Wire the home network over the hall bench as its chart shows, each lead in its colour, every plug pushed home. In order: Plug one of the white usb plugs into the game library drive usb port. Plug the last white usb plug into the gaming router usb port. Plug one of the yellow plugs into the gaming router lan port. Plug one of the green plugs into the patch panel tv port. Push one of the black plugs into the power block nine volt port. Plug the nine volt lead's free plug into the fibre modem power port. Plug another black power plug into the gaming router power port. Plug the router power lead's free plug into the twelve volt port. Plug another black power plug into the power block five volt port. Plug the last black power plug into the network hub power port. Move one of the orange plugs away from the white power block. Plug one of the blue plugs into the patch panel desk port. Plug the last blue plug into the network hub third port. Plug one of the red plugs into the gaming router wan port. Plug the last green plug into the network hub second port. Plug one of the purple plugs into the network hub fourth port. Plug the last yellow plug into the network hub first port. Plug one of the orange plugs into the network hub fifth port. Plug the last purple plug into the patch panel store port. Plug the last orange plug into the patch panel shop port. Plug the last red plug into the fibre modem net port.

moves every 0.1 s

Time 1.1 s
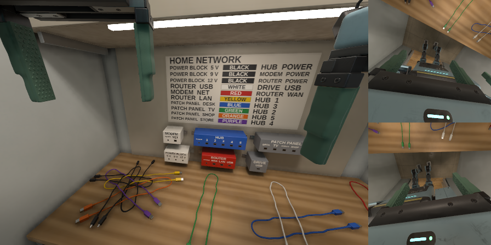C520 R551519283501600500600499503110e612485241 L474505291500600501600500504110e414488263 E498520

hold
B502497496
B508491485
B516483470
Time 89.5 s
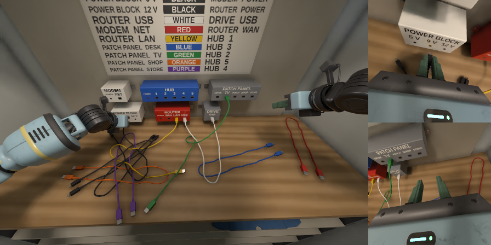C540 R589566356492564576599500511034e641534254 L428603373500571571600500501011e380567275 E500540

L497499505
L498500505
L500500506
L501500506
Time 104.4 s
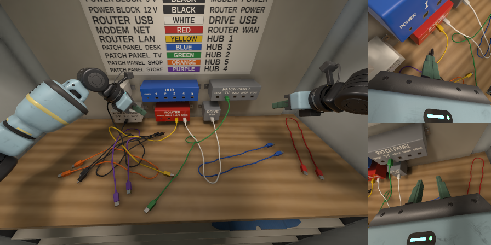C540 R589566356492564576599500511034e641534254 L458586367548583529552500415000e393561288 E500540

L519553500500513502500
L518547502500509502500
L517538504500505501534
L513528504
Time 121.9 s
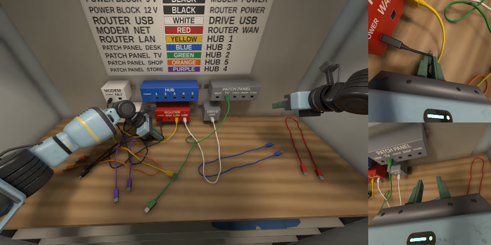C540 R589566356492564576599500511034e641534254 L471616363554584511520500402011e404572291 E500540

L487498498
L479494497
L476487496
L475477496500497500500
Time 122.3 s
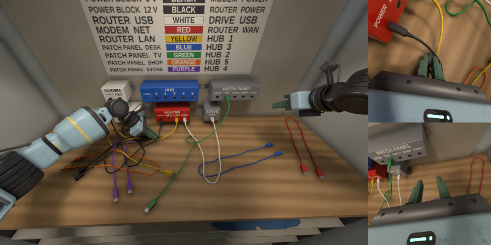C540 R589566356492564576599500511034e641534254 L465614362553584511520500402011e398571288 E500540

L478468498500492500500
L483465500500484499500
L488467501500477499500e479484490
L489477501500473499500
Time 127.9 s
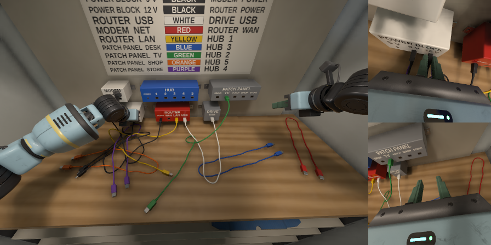C540 R589566356492564576599500511034e641534254 L437602379498577564600500502011e391568284 E500540

hold
hold
hold
hold
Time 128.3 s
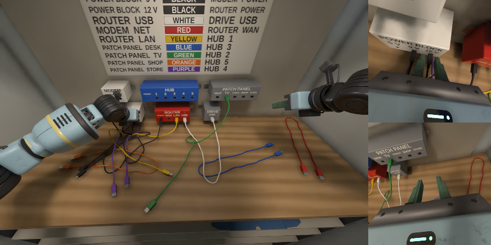C540 R589566356492564576599500511034e641534254 L437602379498577564600500502023e391568284 E500540

L500494495501501500500
L500486487
L499476478
L500468470
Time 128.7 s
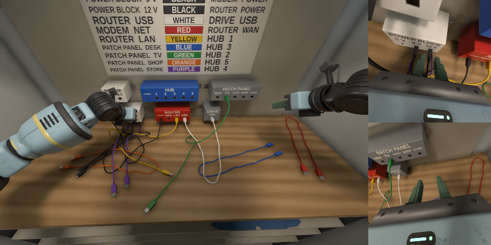C540 R589566356492564576599500511034e641534254 L437595372499576565600500501023e387566282 E500540

L500460464
L500456461499502500477
L498460465497510500500e480479486
L496469471495521501500e479479483
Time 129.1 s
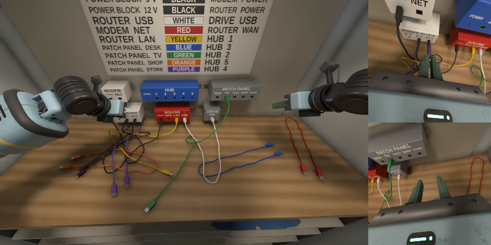C540 R588566356492564576599500511034e641534254 L437580358503577564600501495006e379559277 E500540

L494479479493528501500
L494488486492530502500
L494492491492531503500
L493494491493531504500
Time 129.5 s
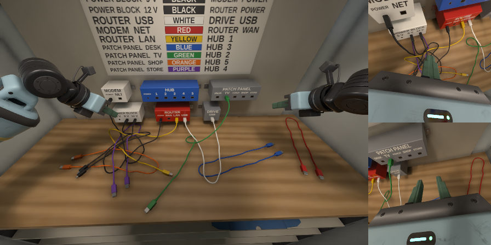C540 R589566356492564576599500511034e641534254 L435573351525584548589501454000e374554271 E500540

L492495491494531504500
L492497490496531504500
L492499490497531504500
L491501490498531504500
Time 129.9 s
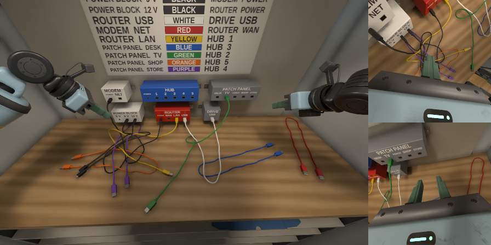C540 R589566356492564576599500511034e641534254 L431572346538589525554500416000e374553272 E500540

L491502490499531503500
L491503491500532503500e504497505
L490504491500532502500
L490504490500531502500
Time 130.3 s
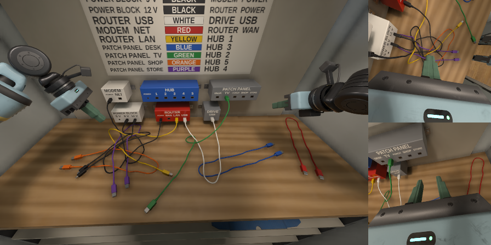C540 R589566356492564576599500511034e641534254 L427573342542590504510500400000e376553274 E500540

L489504490500531502500
L489504490500532501500
L490505490500532500500e507496508
L490506490500532499500e504488505
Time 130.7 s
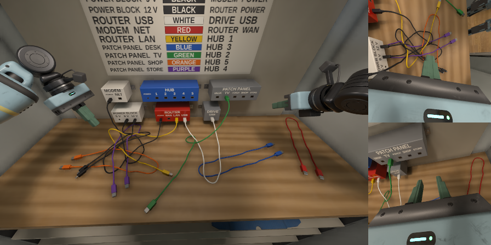C540 R589566356492564576599500511034e641534254 L422575338539591484463500407000e379552278 E500540

L489505491500531499500e503483504
L488505491500531499500e504481505
L488508491499532499500e505483504
L487512491499532499500e505484504
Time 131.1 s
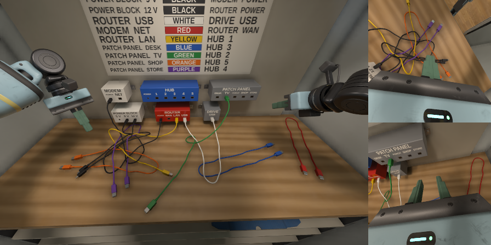C540 R589566356492564576599500511034e641534254 L417578334529589466425499434000e381545280 E500540

L487518491498531499500e506487505
L487523492498531499500e507489506
L486528492497532499500e508493506
L486531492497532499500e508503508
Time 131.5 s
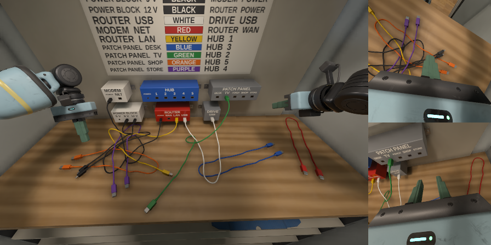C540 R589566356492564576599500511034e641534254 L411588330512587452403499475000e384540282 E500540

L486533492497531499500e507504507
L486535491497531500500e506503506
L487534490497527501500
L488534487498521501534
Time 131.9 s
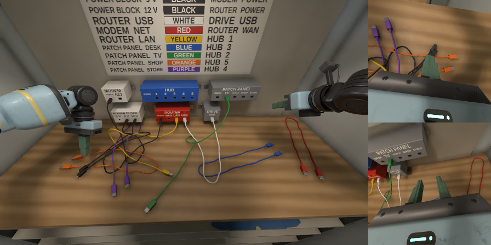C540 R589566356492564576599500511034e641534254 L405603326490584447401499517000e386543285 E500540

L491530487499512500500
L494523488
L498513492
L500505496500500500500
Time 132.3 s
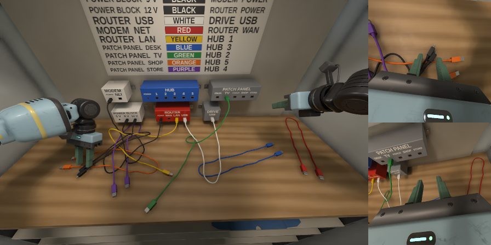C540 R589566356492564576599500511034e641534254 L403611321487584447403500524034e383547282 E500540

hold
L500500500
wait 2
L497501494500502500494
L494502488500503500488
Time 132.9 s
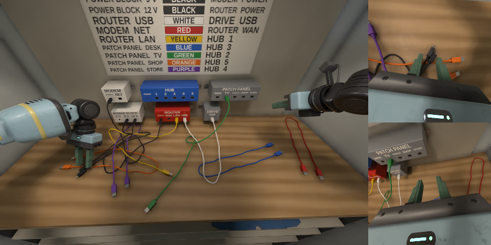C540 R589566356492564576599500511034e641534254 L403612320486584447403500525028e382547281 E500540

L492503486500504500500
L492504487500504500500
L495506490
L497508494
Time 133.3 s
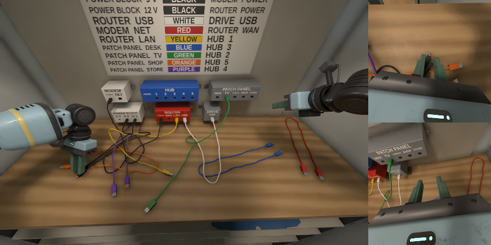C540 R589566356492564576599500511034e641534254 L400614315484584448404500530022e378547277 E500540

L499508497
L499506498e499498499
hold
hold
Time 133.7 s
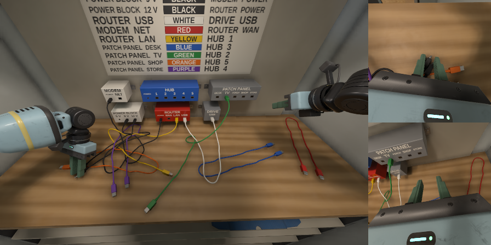C540 R589566356492564576599500511034e641534254 L400615314483583448404500529022e378547277 E500540

hold
hold
hold
hold
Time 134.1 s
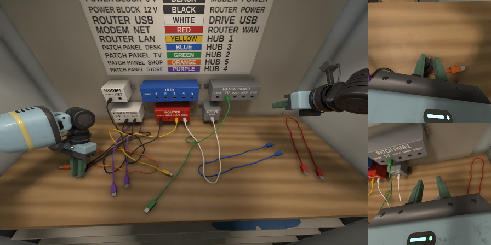C540 R589565356492564576599500511034e641534254 L400616314484584448404500529022e378547277 E500540

hold
hold
L500502500
L500503500
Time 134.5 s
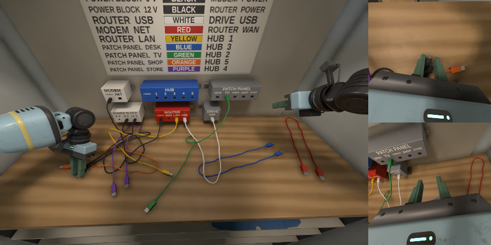C540 R589566356492564576599500511034e641534254 L400616314484584448404500529022e378547277 E500540

hold
hold
hold
hold
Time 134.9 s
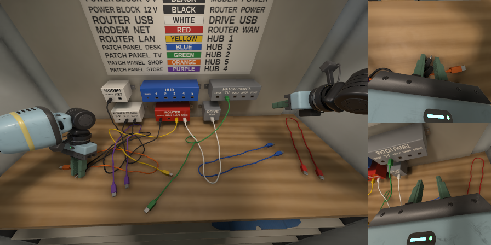C540 R589566356492564576599500511034e641534254 L400616314484584448404500529022e378547277 E500540

L500502500
L500503500
hold
hold
L500503500501500500478
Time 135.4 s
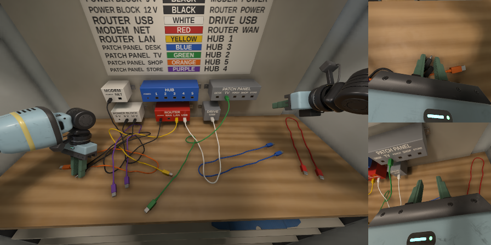C540 R589566356492564576599500511034e641534254 L400616314484584448404500529022e378548277 E500540

L500502500
L499502500500500500500
hold
hold
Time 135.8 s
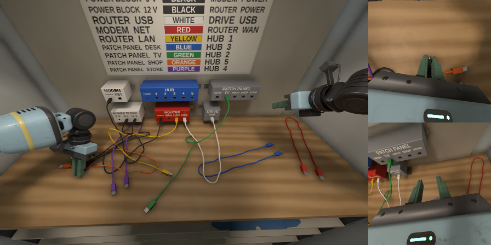C540 R588566356492564576599500511034e641534254 L400616314484584448404500530011e378548277 E500540

hold
hold
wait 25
L503501498500494500500
L507500497500487500500
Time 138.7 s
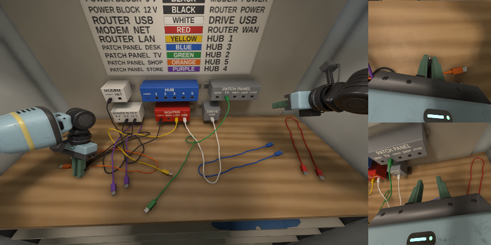C540 R588566356492564576599500511034e641534254 L400616313485584447404500527011e378548277 E500540

L510499497500483500500
L510499497500484500510
L507499498500490500508
hold
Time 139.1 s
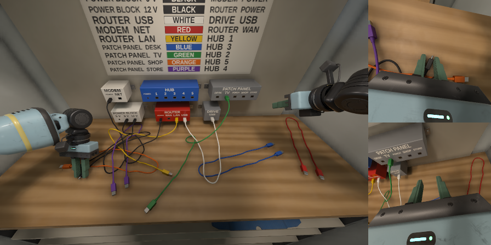C540 R589565356492564576599500511034e641534254 L404616312496584446400500506019e377548275 E500540

hold
L500500501499500500500
L500500503495500500500
L501500505490501500500
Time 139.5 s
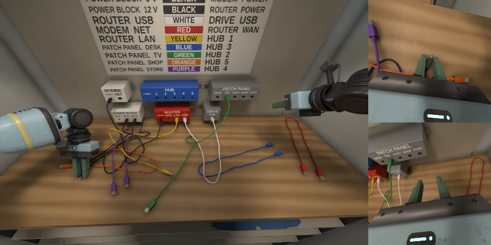C540 R589565356492564576599500511034e641534254 L404616313497582443400500506019e378549277 E500540

L501501506489501500500
L501500506491500501500
hold
hold
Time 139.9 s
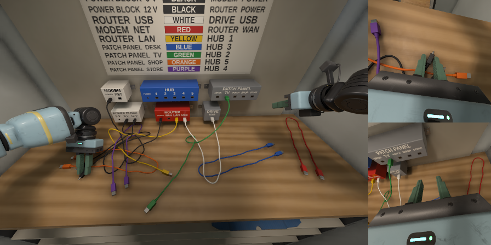C540 R589566356492564576599500511034e641534254 L405616315496574433400500506019e384551283 E500540

L499500500500500500500
hold
hold
L501501500500500500481
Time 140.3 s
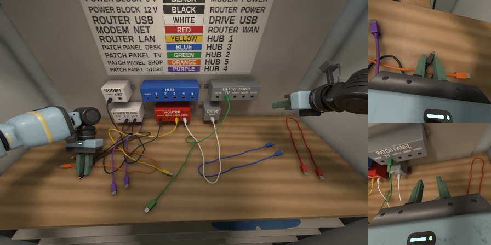C540 R589566356492564576599500511034e641534254 L404616315496574433400500506019e384551283 E500540

hold
L500501499
hold
L500501500
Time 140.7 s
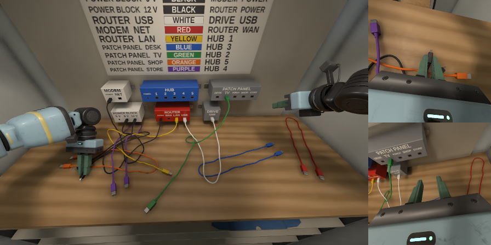C540 R589566356492564576599500511034e641534254 L404616315496574433400500506011e384551283 E500540

hold
hold
hold
L500491506
L501479512e507489507
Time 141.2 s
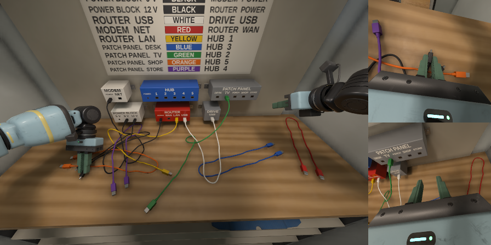C540 R589566356492564576599500511034e641534254 L405613317496574433400500506011e385551283 E500540

L502466519501498500500e510482509
L503460522502494500500e512476510
L505461518504485500500e503476502
L506466512507475501500e490481492
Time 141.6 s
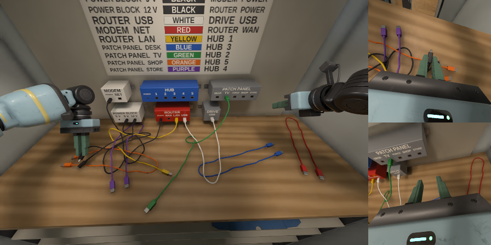C540 R588566356492565576599500511034e641534254 L406598324506578437401499490011e388542286 E500540

L505472508508470501500e481487483
L505473507509469502500e479486481
L505475507508469503500e480488481
L505475508507469504500e482488481
